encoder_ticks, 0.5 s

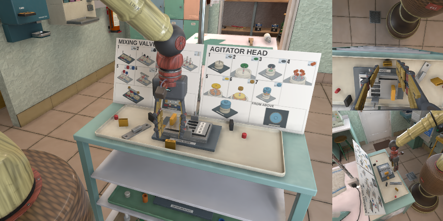R joints 19 -26 89 67 0 50 -34, 475 -148 73, 1 0 -100, -26 97 0, 55. Torso joints 247. Camera -83 -461 494, 76 44 -48, 50 -87 -1
2260,1751,3061,2808,2051,2614,1666,55,247

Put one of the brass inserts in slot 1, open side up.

2258,1758,3066,2808,2046,2604,1670,55,248
